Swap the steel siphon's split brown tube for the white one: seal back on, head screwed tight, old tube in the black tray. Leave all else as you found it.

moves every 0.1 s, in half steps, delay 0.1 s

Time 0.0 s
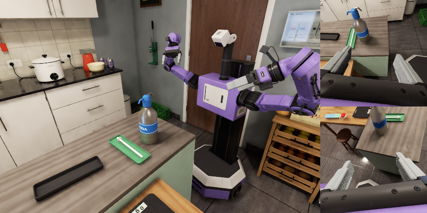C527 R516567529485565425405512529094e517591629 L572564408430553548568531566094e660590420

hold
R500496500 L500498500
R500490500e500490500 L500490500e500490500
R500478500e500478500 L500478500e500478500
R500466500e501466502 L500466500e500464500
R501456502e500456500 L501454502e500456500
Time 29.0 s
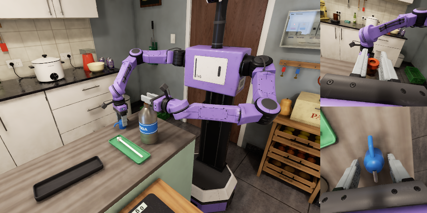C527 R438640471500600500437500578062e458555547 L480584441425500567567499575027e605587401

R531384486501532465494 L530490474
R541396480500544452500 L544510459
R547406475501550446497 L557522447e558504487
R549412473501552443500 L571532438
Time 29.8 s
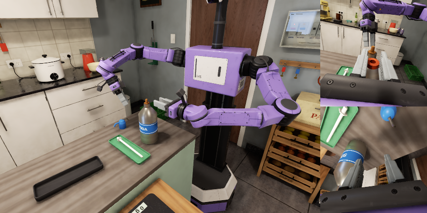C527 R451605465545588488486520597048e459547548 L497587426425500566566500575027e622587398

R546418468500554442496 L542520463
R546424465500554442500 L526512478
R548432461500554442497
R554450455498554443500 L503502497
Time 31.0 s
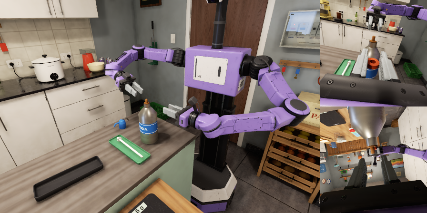C527 R472584448570539441565500576034e461551559 L506591418425500566566500575027e629588398

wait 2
R515508487
R530516474
R544524462
R547526459
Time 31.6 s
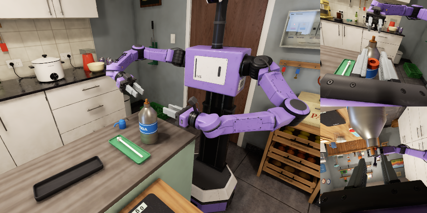C527 R474585446570539441565500576034e460550558 L506591418425500566566500575027e629588398

R543522465
R533518474e496508480
R521510484
hold
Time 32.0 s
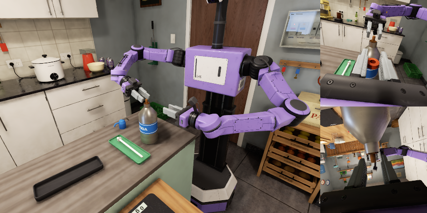C527 R482589440570539441564500577034e459550553 L506591418425500566566499575027e629588398

hold
R500500500500502500467 L500500500
hold
hold
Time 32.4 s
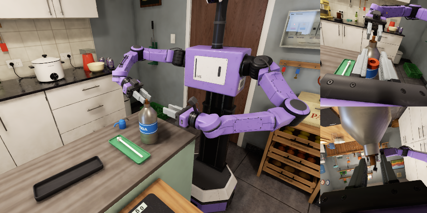C527 R483590439570539440565500576011e459551553 L506591418425500566566500575027e629588398

hold
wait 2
R500470500
R500438500
R500400500
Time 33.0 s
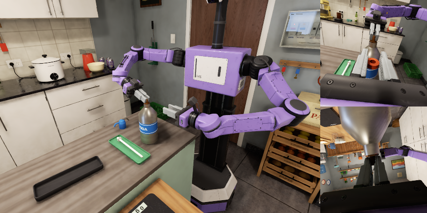C527 R483589439570539440565500576011e459551553 L506591418425500566566499575027e629588398

R501382502
R500370500499498498500
R502366499
R502364499
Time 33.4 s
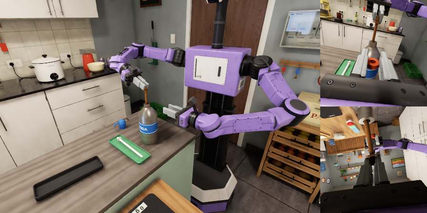C527 R483567439570539440565500576011e461543554 L506591418425500567567500575027e629588398

R502366499
R500372500500500500500
R500382500
R501406502
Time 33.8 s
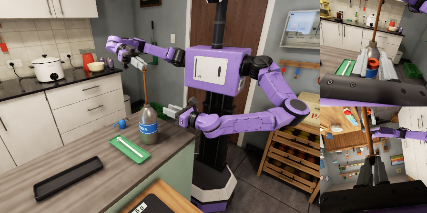C527 R483546439570539440565500576011e462538552 L506591418425500566566500575027e629588398

R502428499
R500458500
hold
R500496500
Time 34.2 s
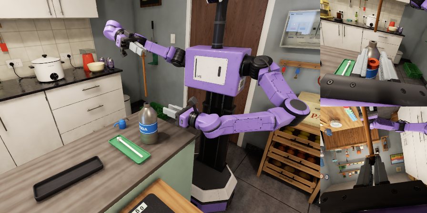C527 R483532439570539440565500576011e464532550 L506591418425500566566500575027e629588398

hold
hold
B500500504
B500500516
B500500533
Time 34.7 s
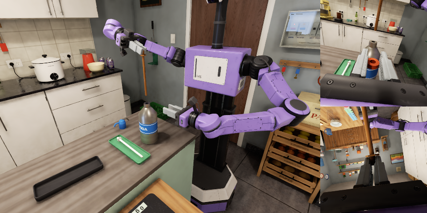C527 R483532438571539441564500577011e463532548 L506591418425500566566500575027e631588398

R505500496 L503500497 B500500549
L506500495 B500500561
B500500568
B500500571
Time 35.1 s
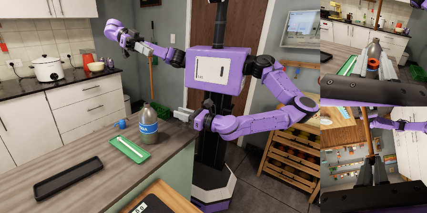C527 R494532426577539450554500584011e461532534 L519591408417500556556499583027e644588404

B500500568
B501500561
B501500549
B501500534
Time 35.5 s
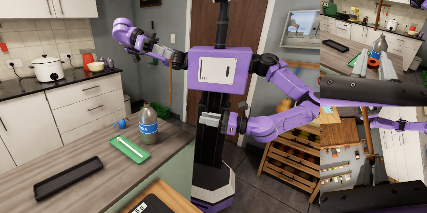C527 R514532409586539466537500593011e460532508 L542591396408500539539500592027e665588417

B500500516
R495500504 L495500504
hold
hold
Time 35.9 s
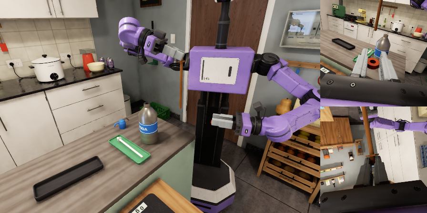C527 R521532404588539471531500595011e461532500 L550591394406500533533500594027e671588422

R500500500 L499500498
hold
hold
hold
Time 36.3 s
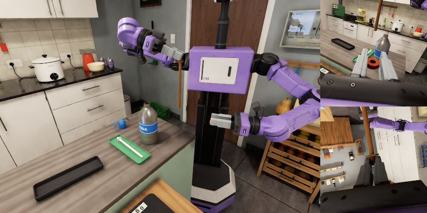C527 R520532404587539471531500595011e461532501 L549591394406500534534499594027e671588421

hold
R475510498498494513500
R449522494496488525500
R427530492493482535500
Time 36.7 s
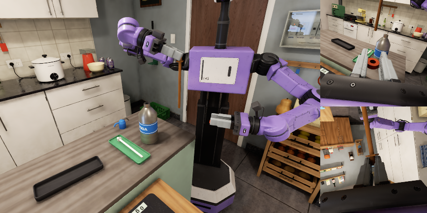C527 R519532405587540472531501595011e461532500 L549591394406500534534500594027e671588421

R420532490493480538500
R416534492493480541500
R416534492493480541500
R416536492493480541500
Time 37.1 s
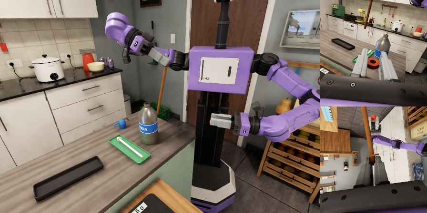C527 R506538403579557479519510598011e464530495 L549591394406500533533499594027e671588421

R416538489493480541500
R414544490493480541500
R413550489493480541500
R413558489493480541500
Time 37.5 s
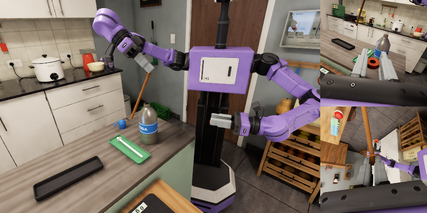C527 R489545401564576485501518598011e468528488 L549591394406500533533500594027e671588421

R413566489493480541500
R413576489492480542500
R411586490492480542500
R411594490492480542500
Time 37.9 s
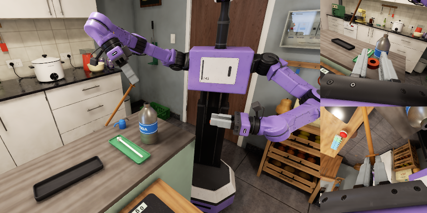C527 R476555399548587488486521597011e469529484 L549591394406500534534500594027e671588421

R410600488493482541500e488534495
R414606487493482541500e485538498
R417610487493482538500e483540499
R420612488492482536500e483538505
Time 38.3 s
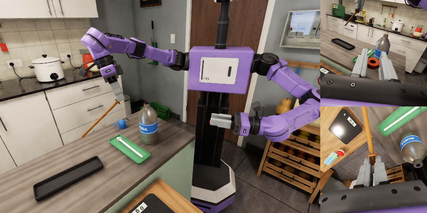C527 R460572397527596489470519594011e468534483 L549591394406500534534500594027e671588421

R424612489493482535500e484540506
R427614490493484535500
R427614490492484533500
R428616488492484533500
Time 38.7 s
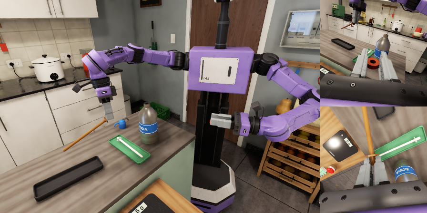C527 R445594395506599487456514588011e465543483 L549591394406500533533500594027e671588421

R428616488492484533500
R431616488492484533500
R431612488492484531500
R435604490494484529500
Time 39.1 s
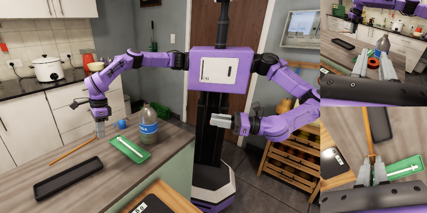C527 R434612393491598484446509584011e464548482 L549591394406500533533500594027e671588421

R441594490494486527500
R452576491494488524500e502540487
R465558493495492518500e502534496
R480534496
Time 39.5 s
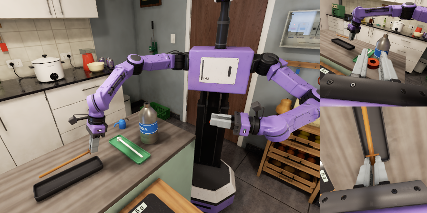C527 R423630391476595479438501578011e465557479 L549591394406500533533500594027e671588421

R492516499497498505500
hold
hold
hold
